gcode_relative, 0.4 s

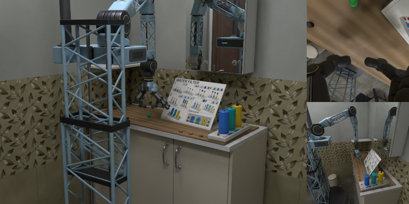R 560 139 967, 1 1 -100, 44 -90 0, 29, tips 0 -27 158, 30 125 157, 0 25 160, -30 125 157. Base. Camera -1356 -1179 1493, 81 54 -20, 56 -83 0

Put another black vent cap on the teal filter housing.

G91 G1 X-5.9 Y92.4 Z-25.0 A-0.3 B0.4 C-0.4 S28.9
